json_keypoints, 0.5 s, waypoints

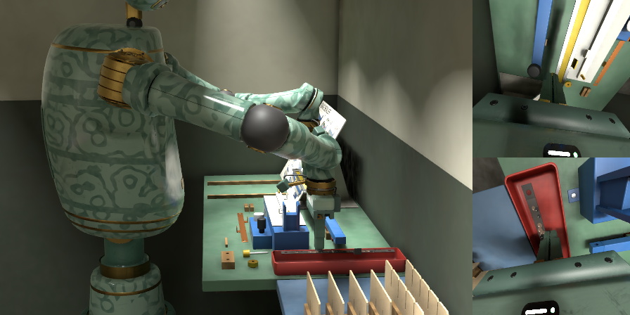R 464 -149 879, -1 0 -100, 1 100 0, 1. L 491 239 950, 0 0 -100, -100 0 0, 1. Base. Camera 209 -1718 1425, 4 98 -21, 100 -5 -1
{"right": {"points": [465.2, -148.7, 998.8, 463.9, -159.2, 878.8, 464.0, -138.4, 878.8]}, "left": {"points": [490.6, 238.5, 1070.0, 480.4, 239.0, 950.0, 501.1, 238.9, 950.0]}, "base": [0.0, 0.0, 0.000]}

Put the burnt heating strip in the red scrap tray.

{"right": {"points": [464.6, -148.4, 969.2, 463.4, -158.4, 849.2, 463.5, -138.4, 849.2]}, "left": {"points": [490.3, 238.6, 1070.1, 480.3, 239.1, 950.1, 500.8, 239.0, 950.1]}, "base": [-0.1, 0.1, 0.000]}
